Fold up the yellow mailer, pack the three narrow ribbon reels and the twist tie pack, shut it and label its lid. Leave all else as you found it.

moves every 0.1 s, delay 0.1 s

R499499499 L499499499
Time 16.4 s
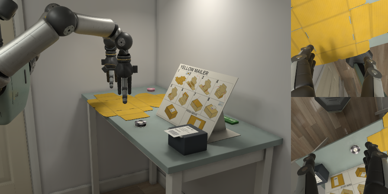C516 R475587575500600500493500600126t500425645i523574647m500574647r477574647e426507515 L449594671499600500507500400126t500576645i523426647m500426647r477426647e376500669

R499498499 L499498499
R499496499e500498502 L499495499e503497499
R499492498e501494501 L499491499e503493500
R499487498e501490502 L499487499e503489500
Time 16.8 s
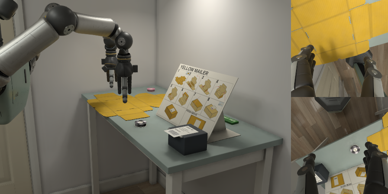C516 R475586575500600500493500600126t500425645i523574647m500574647r477574647e426506516 L449593671499600500507500400126t500576645i523426647m500426647r477426647e376499669

R498485499e501487502 L498485499e503486500
R498482499e500483503 L499481499e503482500
R499478499e500481503 L499478499e503480499
R499474499e499479503 L499474499e502478498
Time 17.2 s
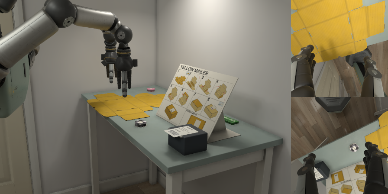C516 R475579575500600500493500600126t500425645i523574647m500574647r477574647e426500516 L449586671499600500507500400126t500576645i523426647m500426647r477426647e376493669

R499473499e498478504 L499473499e502477498
R499474498e498478504 L499473498e502477498
R499477498e500481503 L499476498e503479499
R499479499e501481502 L499478499e503480499
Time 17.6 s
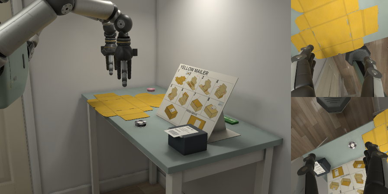C516 R475568574500600500493500600126t500425645i523574647m500574647r477574647e425489516 L449575671499600500508500400126t500576645i523426647m500426647r477426647e376483669

R499480499e501481502 L499479499e503480500
R498479499e501481502 L499479499e503480500
R498477499e500480503 L499477499e503479499
R499477498e500480503 L498476499e503479499
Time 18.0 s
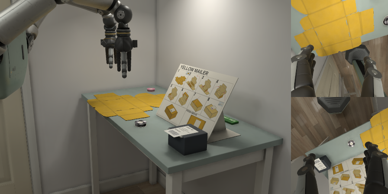C516 R475559575500600500493500600126t500425645i523574647m500574647r477574647e425480516 L449566671499600500507500400126t500576645i523426647m500426647r477426647e376473669

R499479498e500481503 L499478498e503480499
R499480499e501482503 L499480498e503481500
R499478499e500481503 L499478499e503479499
R498479499e500481502 L499478499e503480499
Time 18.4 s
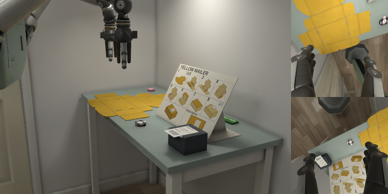C516 R476549575500600500493500600126t500425645i523574647m500574647r477574647e425471516 L449557671499600500507500400126t500576645i523426647m500426647r477426647e376464669

R498478498e500481503 L499477499e503480499
R499478498e500481503 L499477499e503480500
R499479498e501481503 L498479499e503480500
R499478499e500481503 L499478498e503479499
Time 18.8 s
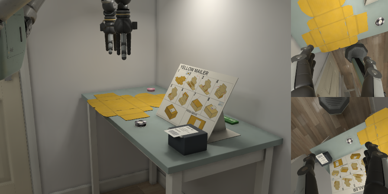C516 R475540575500600500493500600126t500425645i523574647m500574647r477574647e425462516 L449547671499600500507500400126t500576645i523426647m500426647r477426647e376455669

R498479499e500481503 L499478498e503480499
R498479499e500481503 L499478499e503480499
R499477498e500480503 L498477499e503479499
R499478498e501481503 L499478499e503479500
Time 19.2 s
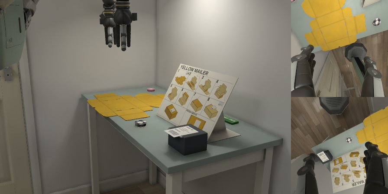C516 R476530575500600500493500600126t500425645i523574647m500574647r477574647e425450516 L449537671499600500507500400126t500576645i523426647m500426647r477426647e376443669

R498478498e500481503 L499478498e503480500
R498478499e500481503 L499477498e503480499
R499479499e500481503 L499478499e503480499
R499480498e501482503 L498480499e504481500
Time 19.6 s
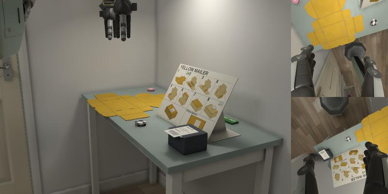C516 R475521575500600500493500600126t500425645i523574647m500574647r477574647e425441516 L449528671499600500507500400126t500576645i523426647m500426647r477426647e376434669

R499479498e501481503 L498479499e503480500
R498478499e500481503 L499477498e503479499
R498478499e500481503 L499477498e503480499
R498478498e500481503 L499477499e503480499
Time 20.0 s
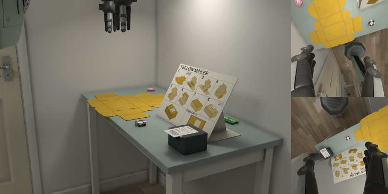C516 R475513575500600500493500600126t500425645i523574647m500574647r477574647e425434516 L449520671499600500507500400126t500576645i523426647m500426647r477426647e376427669

R499479498e500482503 L499479499e504480499
R499481498e501482503 L499481498e504481500
R499484498e502483502 L498484498e504482501
R498488498e502487502 L498487499e504486501
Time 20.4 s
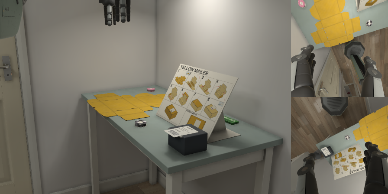C516 R476504575500600500492500600126t500425645i523574647m500574647r477574647e426423515 L449511671499600500507500400126t500576645i523426647m500426647r477426647e376417669

R498491499e501492503 L499490499e504491500
R498494499e500497503 L499494499e503496500
hold
hold
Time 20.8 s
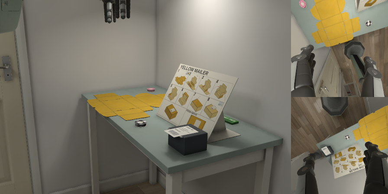C516 R475502575500600500493500600126t500425645i523574647m500574647r477574647e426421515 L449509671499600500507500400126t500576645i523426647m500426647r477426647e376414669

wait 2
L499499499
L499501501500498499500
L500505503500497498500
L500508504499496497500
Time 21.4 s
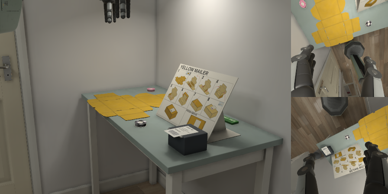C516 R475501575500600500493500600126t500425645i523574647m500574647r477574647e426421515 L449509671500600500508500400126t500576645i523426647m500426647r477426647e376414670

L501510505499494496500
L502512507498493494500
L502515508498492494500
L502517507498490493500
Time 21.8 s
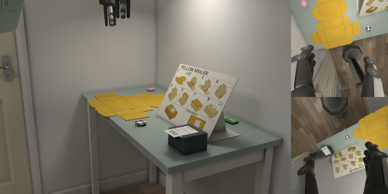C516 R476501575500600500493500600126t500425645i523574647m500574647r477574647e426421515 L451514674506600498517497401126t500576645i523426647m500426647r477426647e373419675

L503520507497488492500
L504523507496487492500
L505524506495486491500
L506526505494484490500e488528517
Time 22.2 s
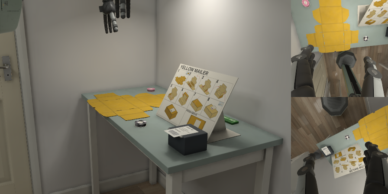C516 R475501575500600500493500600126t500425645i523574647m500574647r477574647e426421515 L453523678517598495532490406126t500576645i523426647m500426647r477426647e369428682

L506527503494482490500
L506528501493481489500
L507529499491480488500
L508530496490478488500
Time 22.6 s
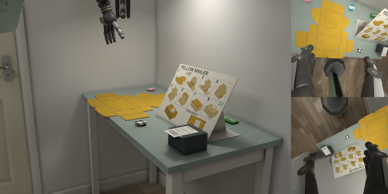C516 R476501575500600500493500600126t500425645i523574647m500574647r477574647e426421515 L457535679533594492553474419126t500576645i523426647m500426647r477426647e362442690

L508530494488476489500
L508528491487475489500e485545509
L508528489485473489500e484547506
L508527489484470488500e486550502
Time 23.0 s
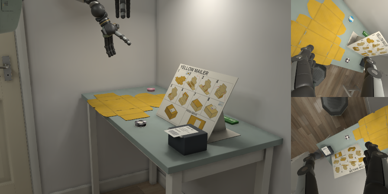C516 R475501575500600500493500600126t500425645i523574647m500574647r477574647e426421515 L462549677551585490570452448126t500576645i523426647m500426647r477426647e355462696

L508526488482468488500e485552499
L505526487480466489500e485556495
L503524486479466490500e485558491
L501523484478465490500e485559486
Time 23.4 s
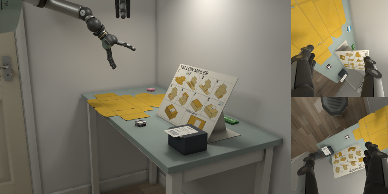C516 R475501575500600500493500600126t500425645i523574647m500574647r477574647e426421515 L467560672567574496574432499126t500576645i523426647m500426647r477426647e349483696

L499522483477465491500e487556482
L495522481476464492500e488554478
L492522479475464493500e489553475
L489522477474464494500e491551471
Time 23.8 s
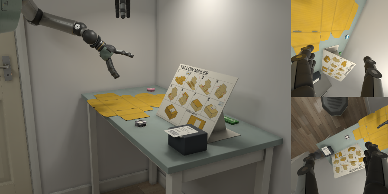C516 R475501575500600500493500600126t500425645i523574647m500574647r477574647e426421515 L467571665575566512545438564126t500576645i523426647m500426647r477426647e341513686

L487521475475464495500e493547468
L485520473475464497500e495544466
L483520470475465498500e496541464
L482518468476467499500e496537463
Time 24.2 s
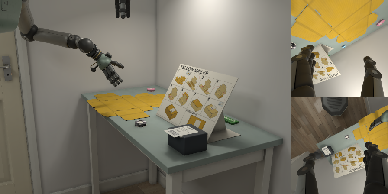C516 R475501575500600500493500600126t500425645i523574647m500574647r477574647e426421515 L462579656570568523503465594126t500576645i523426647m500426647r477426647e338527675

L480516465476468500500e497533462
L478515462476468501500e498531460
L478513461478470502500
L479511461480472503500
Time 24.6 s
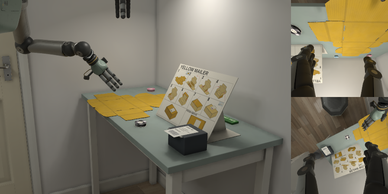C516 R475501575500600500493500600126t500425645i523574647m500574647r477574647e426421516 L453588640555580526452504587126t500576645i523426647m500426647r477426647e336544655

L480509460480474504500
L480506459481476505500
L481504460483478506500
L483501463485480506500
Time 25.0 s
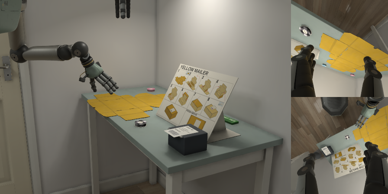C516 R475501575500600500493500600126t500425645i523574647m500574647r477574647e426421516 L445592625541589520425521562126t500576645i523426647m500426647r477426647e335551643

L484500465486482506500
L486498467487485506500
L488497471489487505500
L489497475491489505500
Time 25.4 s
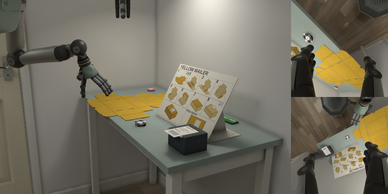C516 R475501575500600500493500600126t500425645i523574647m500574647r477574647e426421516 L438592610529595509409524535126t500576645i523426647m500426647r477426647e336555631

L491497479493491504500
L493497483494493503500
L495497488496495502500
L497498494
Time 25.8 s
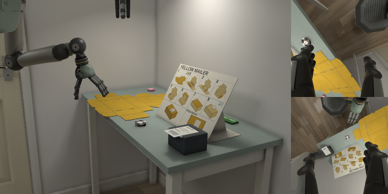C516 R475501575500600500493500600126t500425645i523574647m500574647r477574647e426421516 L434591601521598501404521518126t500576645i523426647m500426647r477426647e337556624

hold
L499499499500500500500
hold
hold
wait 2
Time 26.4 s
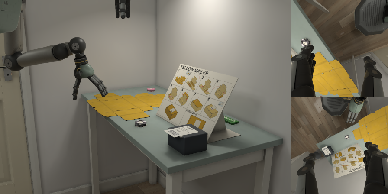C516 R475501575500600500493500600126t500425645i523574647m500574647r477574647e426421516 L433591600521598500404521516126t500576645i523426647m500426647r477426647e337556624

L499499499
hold
L498499498
hold
L499499499
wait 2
R499501498501499500500
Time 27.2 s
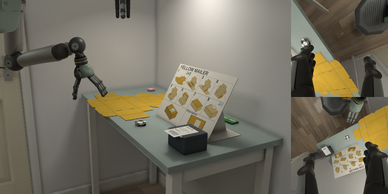C516 R475501575500600500493500600126t500425645i523574647m500574647r477574647e426421516 L433591600521598500404521516126t500576645i523426647m500426647r477426647e337556624

R500505498501496500500
R502509498501494500500
R503512498502492500500e509511495
R503516498503489500500e512514491
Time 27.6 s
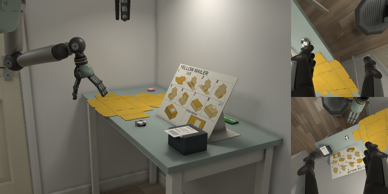C516 R476504574500600501486499599126t500425645i523574647m500574647r477574647e427422515 L433591599521598500404521516126t500576645i523426647m500426647r477426647e337556624

R503521498504487500500e514516490
R504524499505485500500e515518488
R505526499505483499500e516521486
R505530498506481499500e517524484
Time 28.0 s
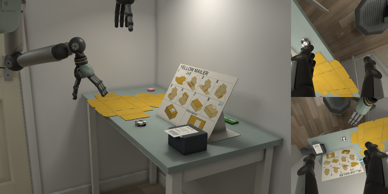C516 R479514575499600507466493594126t500425645i523574647m500574647r477574647e432428510 L433591600521598500404521516126t500576645i523426647m500426647r477426647e337557624

R504533499507480498500e517527481
R504536499508479497500e517531479
R504538499509478496500e516534477
R504540498510478494500e515538475
